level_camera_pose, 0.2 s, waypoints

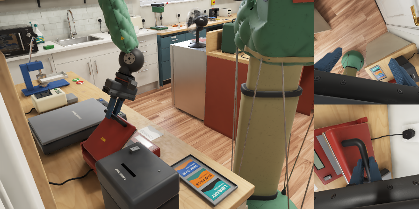R -183 397 727, -40 86 -32, -67 -51 -53, 14. L 308 120 149, 0 100 0, -99 0 12, 110. Camera 1463, -2 45 89, 100 5 0
R454599432460586468433449447014 L577530287500600500401500512110

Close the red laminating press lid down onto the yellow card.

R460606436455582465436443448000
